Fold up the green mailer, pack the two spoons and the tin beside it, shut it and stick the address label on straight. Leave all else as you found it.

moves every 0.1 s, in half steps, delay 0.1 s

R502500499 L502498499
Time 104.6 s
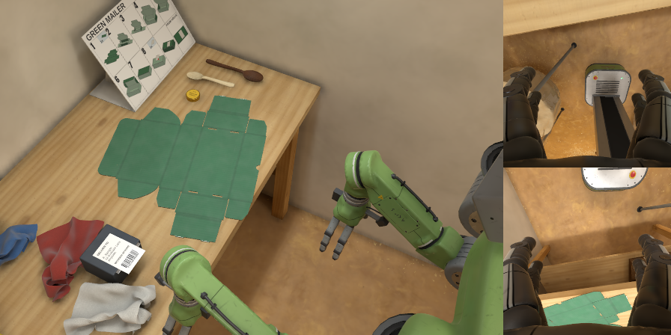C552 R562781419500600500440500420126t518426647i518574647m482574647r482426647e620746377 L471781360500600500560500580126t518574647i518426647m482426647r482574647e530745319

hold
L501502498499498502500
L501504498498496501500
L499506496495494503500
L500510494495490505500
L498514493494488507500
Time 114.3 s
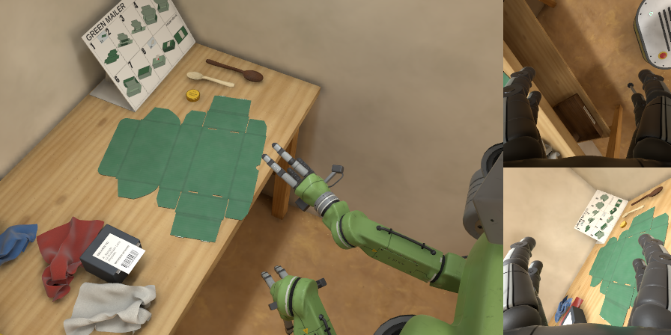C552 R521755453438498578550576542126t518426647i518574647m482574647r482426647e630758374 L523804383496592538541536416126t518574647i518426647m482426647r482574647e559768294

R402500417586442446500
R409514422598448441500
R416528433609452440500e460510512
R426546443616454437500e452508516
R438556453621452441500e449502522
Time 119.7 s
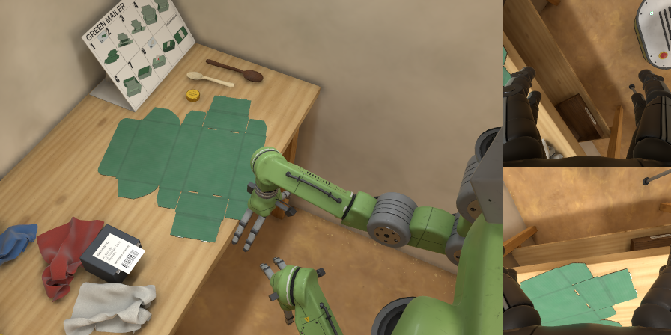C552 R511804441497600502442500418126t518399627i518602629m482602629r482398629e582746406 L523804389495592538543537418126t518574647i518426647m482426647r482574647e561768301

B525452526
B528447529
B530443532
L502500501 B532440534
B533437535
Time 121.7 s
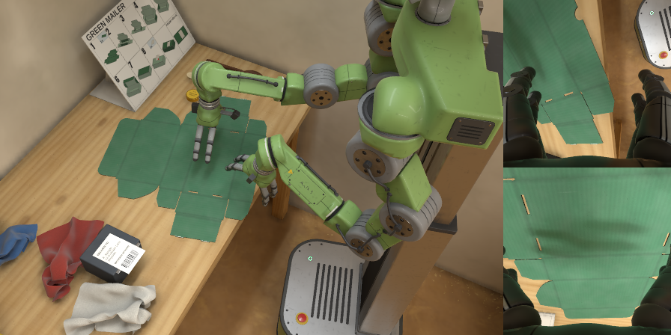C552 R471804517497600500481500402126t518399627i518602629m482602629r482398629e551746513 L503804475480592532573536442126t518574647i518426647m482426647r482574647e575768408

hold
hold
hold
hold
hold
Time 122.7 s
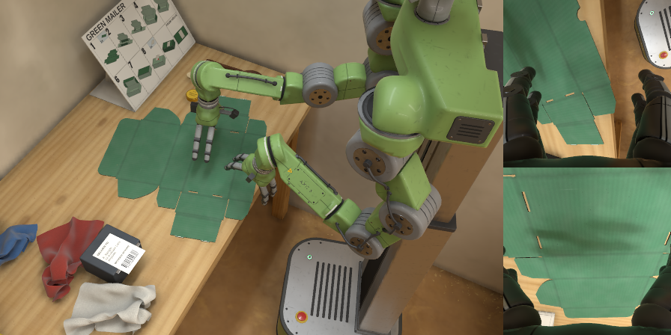C552 R471804517497600501481500402126t518399627i518602629m482602629r482398629e550746514 L503804475480592532573536443126t518574647i518426647m482426647r482574647e575768410

R498504501t500512510i500487508m500487508r500513508 L500506500t500488500i500512500m500512500r500488500
R498504501t500511509i500488508m500488508r500512508 L500506500t500489500i500511500m500511500r500489500
Rt500513509i500489507m500489507r500511507 L500504500t500491500i500511500m500511500r500489500
R500502500t500512508i500490507m500490507r500510507 L500504500t500494500i500511500m500511500r500489500
R498502499t500511507i500487508m500487508r500513508 L500504500t500495500i500511500m500511500r500489500
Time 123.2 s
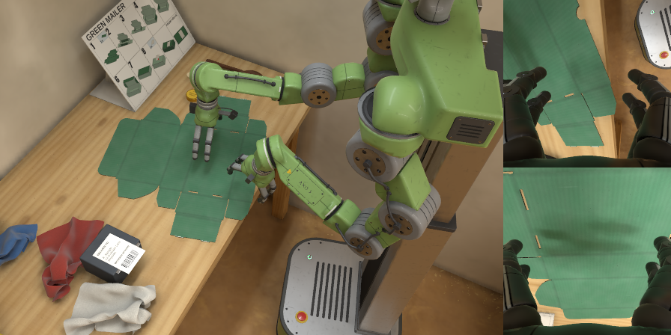C552 R470805518497600501481500402126t518415640i518587639m482587639r482413639e549746514 L502805475480592532573536442102t518559647i518441647m482441647r482559647e575769410

R498504499t500509505i500487507m500487507r500513507 L500504500t500495500i500511500m500511500r500489500
R498504499t500508503i500486505m500487505r500513505 L500504500t500494500i500511500m500511500r500489500
R500504500t500507501i500488502m500488502r500512502 L500504500t500492500i500511500m500511500r500489500
R499502502t500505501i500494501m500493501r500507501 L500504500t500492500i500511500m500511500r500489500
R499506502t500504500i500496500m500495500r500505500 L500504500t500491500i500512500m500512500r500488500
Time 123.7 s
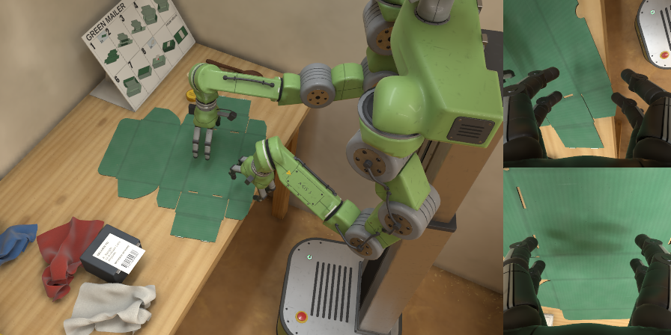C552 R469806518497600501481500402122t518430647i518568647m482568647r482432647e548747515 L502807475480592532573536443076t518549647i518458647m482458647r482542647e575769410

R500520500t500505500i500498500 L500506500t500491500i500512500m500512500r500488500
R501536498t500504502i500484502m500485502r500515502 L500506500t500491500i500512500m500512500r500488500
R502540499t500498500i500499500m500499500r500501500 L500504500t500490500i500506500m500506500r500494500
R502536501t500503501i500495501m500494501r500506501 L500504500t500488500i500505500m500505500r500495500
R502532501t500501499i500507499m500507499r500493499 L500504500t500488500
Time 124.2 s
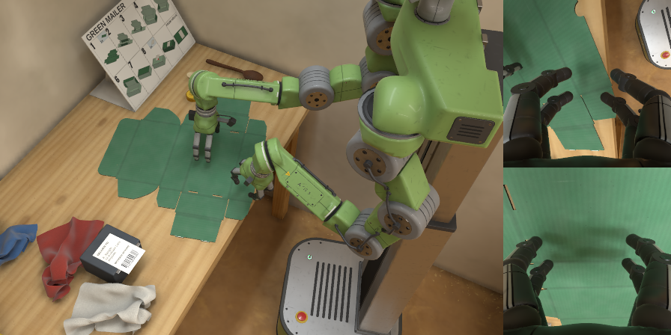C552 R469814518497600501481500402110t518433648i518560648m482560648r482440648e548749515 L502808475480592533573536443047t518535647i518473647m482473647r482527647e575769410

R502530501m500505499r500495499 L502506501t500492498i500515496m500515496r500485496
R502526501 L502504501t500498500i500501500m500501500r500499500
R502524499i500502499 L500504500t500499500
R502514499 L500504500
L500506500
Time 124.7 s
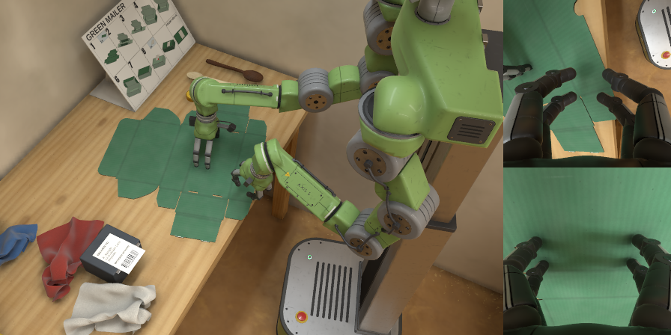C552 R469820518497600500481500402114t519435647i518565647m482565647r482435647e548751515 L501810475480592533573536443033t518526647i518477647m482477647r482523647e574769410

L498504499i500499500m500499500r500501500
Rt500501500
hold
hold
R500510494 L502502501
R495508488 L500504500
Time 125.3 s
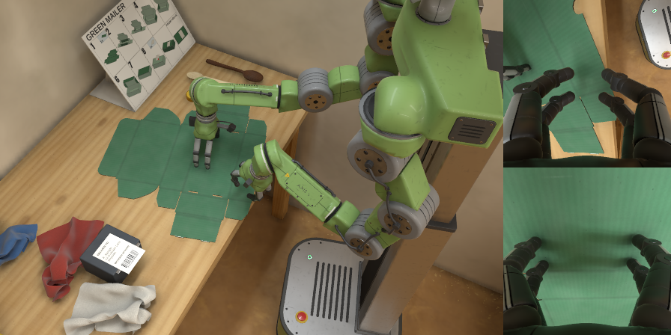C552 R469820518497600500481500402115t519434646i518565646m482565647r482435647e547751515 L501810475480592533573537443034t518525647i518475647m482475647r482525647e574770410

R485508478501500502500 L500506500
R479508470 L498506499
R476508467t500503501i500501501 L498506499
R476508465 L498504499
R478508467t499504501 L500504500
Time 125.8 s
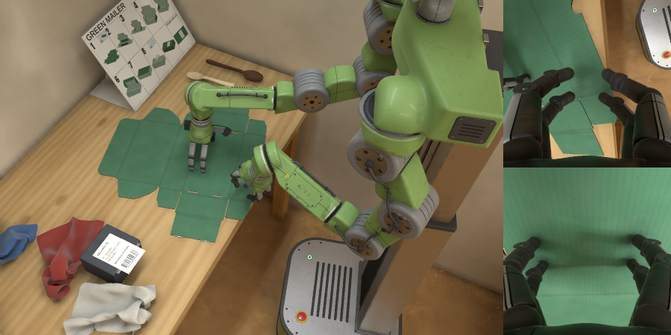C552 R465820513497600500482500402115t519433646i518564646m482565647r482434647e543750513 L501812476480592532573536442034t518525647i518475647m482475647r482525647e574770410

R481508470 L499504502
R487508478 L499506502
R491508485t500504501i500502500
L501502498
hold
